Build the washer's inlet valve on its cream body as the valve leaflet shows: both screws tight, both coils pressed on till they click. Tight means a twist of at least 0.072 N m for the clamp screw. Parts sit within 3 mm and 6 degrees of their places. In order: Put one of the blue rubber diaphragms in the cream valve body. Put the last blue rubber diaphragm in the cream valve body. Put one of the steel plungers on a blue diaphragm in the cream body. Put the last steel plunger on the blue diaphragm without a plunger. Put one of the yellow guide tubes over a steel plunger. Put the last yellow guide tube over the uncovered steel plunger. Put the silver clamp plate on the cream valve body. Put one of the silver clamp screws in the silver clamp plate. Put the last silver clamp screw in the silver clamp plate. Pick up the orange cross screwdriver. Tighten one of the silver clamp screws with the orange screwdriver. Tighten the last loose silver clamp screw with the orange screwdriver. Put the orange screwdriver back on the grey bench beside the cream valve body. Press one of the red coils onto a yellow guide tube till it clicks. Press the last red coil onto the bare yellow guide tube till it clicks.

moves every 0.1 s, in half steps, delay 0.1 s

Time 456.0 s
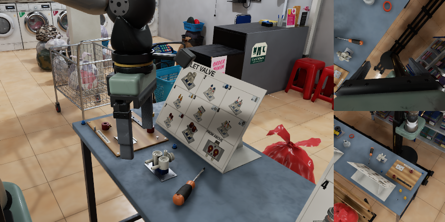C525 R485568367505600493478494403110e398499401

hold
B505500500
B516500500
B531500500
B545500500
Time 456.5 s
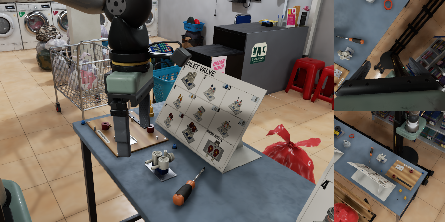C525 R481568372505600493478494403110e394499407

B553500500
B555500500
B552500500
B545500500
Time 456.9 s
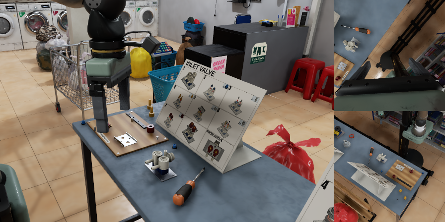C525 R468568392505600493478494403110e381499427

B532500500
B517500500
hold
hold
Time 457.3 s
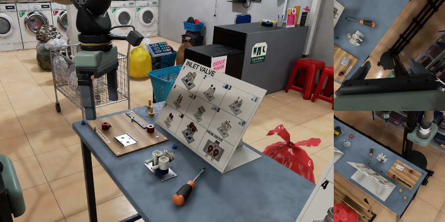C525 R463568400505600493478494403110e375499435

hold
hold
hold
hold
R505508509501498499460e507504517
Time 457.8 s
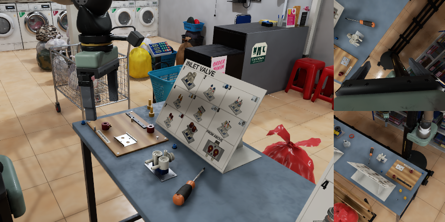C525 R463568400505600493478494403110e376499435

R513516523501494499460e516508536
R523530544503488497460e525516555
R531544558506484495460e531524571
R538552570506480492468e534528574
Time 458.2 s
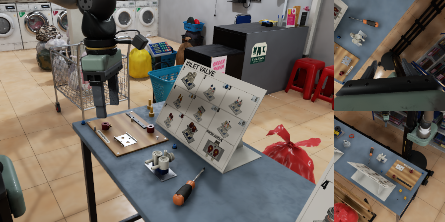C525 R467573407507600496485497401053e381503446

R544556576505480490500e525522552
R542558578506480492500e518514527
R541556576508478491500e517512517
R542556578506478489500e519514518
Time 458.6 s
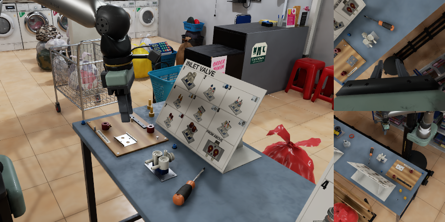C525 R476586424513599502500502400036e386507455

R542556578505478490500
R543556579505478490500
R543556579505480488500
R542556578505480488500
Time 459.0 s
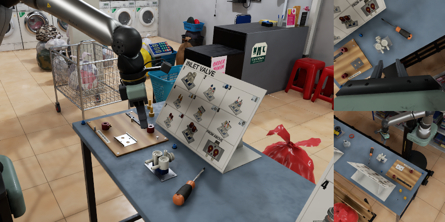C525 R485599441520598508517505402036e392512461

R542554578505478488500
R543556579505478488500
R542556580502480487500e533522513
R543554579502480487500e533524513
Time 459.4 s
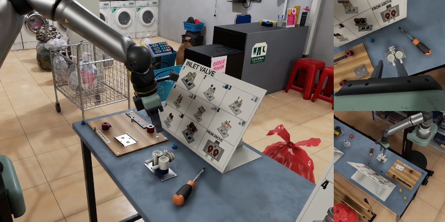C525 R494612458526595514533505406036e400517465

R543554579504480486500
R542556580504480486500
R541556579504480486500
R538554570502482487500
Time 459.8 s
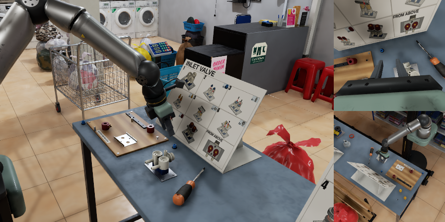C525 R503623474532593520546503411036e406523469

R532552557501486489500
R518542532501492492500
R505528512
R503512503
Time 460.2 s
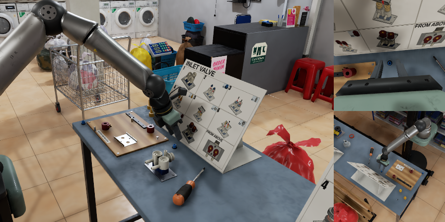C525 R509635486536590524555500416036e413531473

R501504501
hold
hold
hold
R500506500500500500488
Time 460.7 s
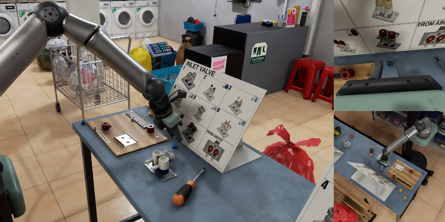C525 R509636486537590524555500416036e413532473

R499514499
R497524500
R497526500501498501500
R499520499
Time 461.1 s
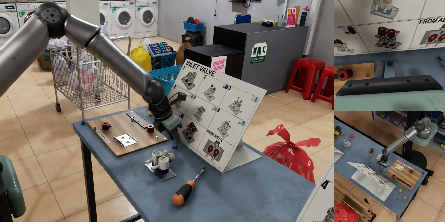C525 R509640486536590524555500417024e415533472

R499512499500500500500
R499506501
hold
R500500500500500500483
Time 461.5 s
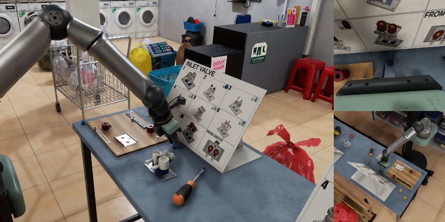C525 R509642486536590524556500417024e416534472

hold
hold
hold
hold
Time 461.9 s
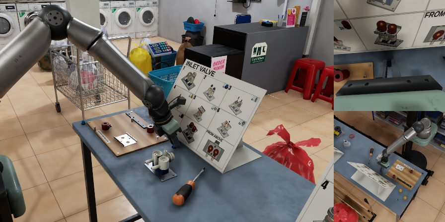C525 R509642486536590524556500417012e416534472

hold
R500488500
R500472497
R498454489
R494444476500498500500
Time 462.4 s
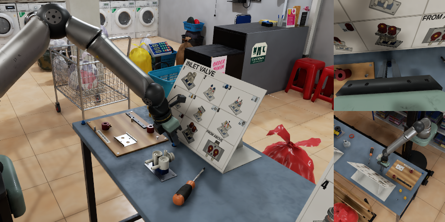C525 R509638486536590525556500417012e414531472

R486448448500492500500
R480456424500490500500
R476460409501488501500
R476462406499488501500
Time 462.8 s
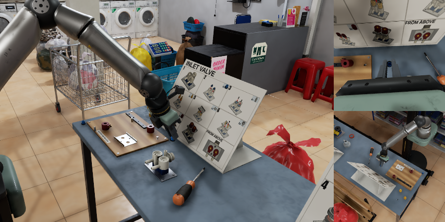C525 R505627472535590527560500420012e410521461

R476464406499488501500
R477470414500488500500
R483484430500490500500
R487504450
